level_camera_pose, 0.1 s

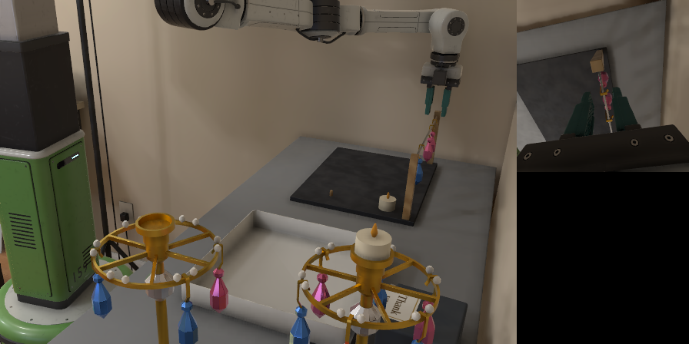R 482 385 1352, 0 100 0, 91 0 -42, 30. Base. Camera 1367, 1 39 92, 100 -1 0
R621596588500600500591500458030 B500500500

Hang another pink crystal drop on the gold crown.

R620598588
